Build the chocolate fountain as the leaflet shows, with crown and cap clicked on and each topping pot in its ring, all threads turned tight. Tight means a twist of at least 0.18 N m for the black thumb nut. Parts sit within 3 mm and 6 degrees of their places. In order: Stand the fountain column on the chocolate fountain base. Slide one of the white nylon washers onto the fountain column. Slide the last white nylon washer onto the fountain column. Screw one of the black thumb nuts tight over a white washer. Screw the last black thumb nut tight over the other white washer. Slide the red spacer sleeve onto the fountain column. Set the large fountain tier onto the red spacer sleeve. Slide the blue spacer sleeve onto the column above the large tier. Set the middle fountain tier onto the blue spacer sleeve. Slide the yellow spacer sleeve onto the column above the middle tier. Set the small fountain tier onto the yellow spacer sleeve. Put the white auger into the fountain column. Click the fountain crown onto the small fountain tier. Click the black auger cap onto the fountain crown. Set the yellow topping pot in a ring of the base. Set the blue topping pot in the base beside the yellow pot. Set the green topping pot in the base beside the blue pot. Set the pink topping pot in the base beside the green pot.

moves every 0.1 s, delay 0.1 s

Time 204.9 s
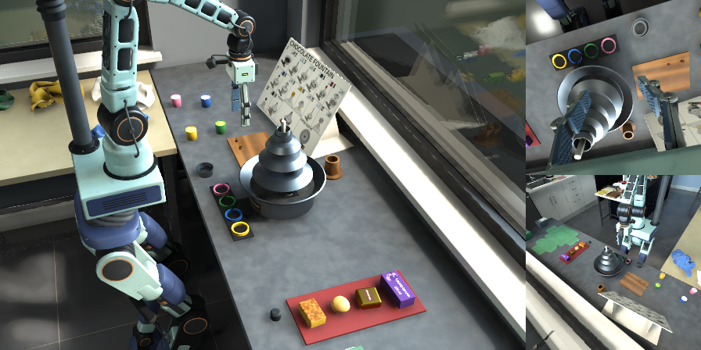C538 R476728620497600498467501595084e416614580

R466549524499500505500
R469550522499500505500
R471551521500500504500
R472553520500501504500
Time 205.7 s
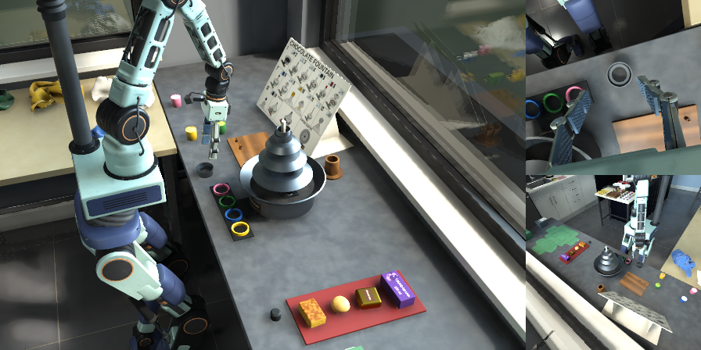C538 R450772638483598493469501595084e437627607

R496513502
hold
R500499500501501500500
hold
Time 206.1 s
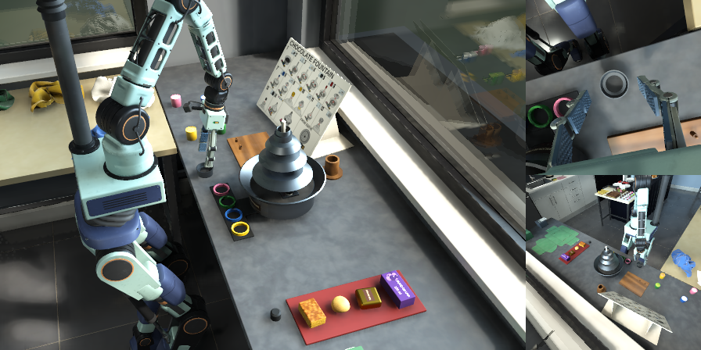C538 R447779639481598493470501595084e442632612

hold
R499513499
R497525498
R497529498
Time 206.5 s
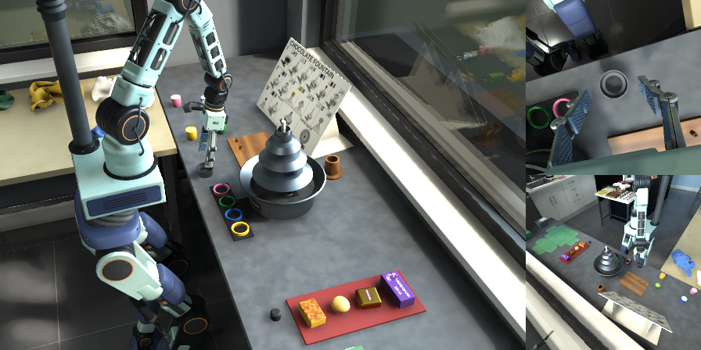C538 R447781639481598494470500596084e443633612

R497524499
R499513500
R500504500
hold
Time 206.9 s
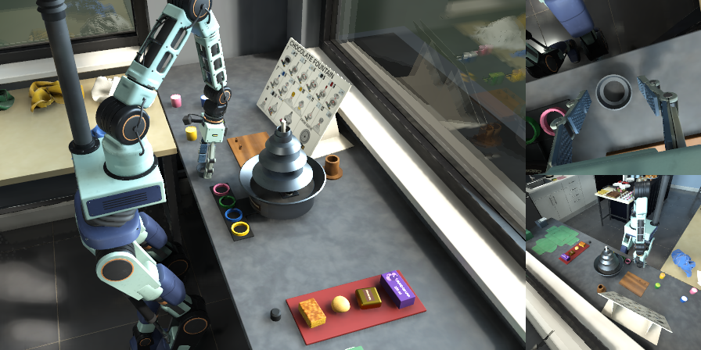C538 R446791639480598494470500596084e448640618

hold
R500500500500500500460
R500500500500500500460
R500500500500500500460
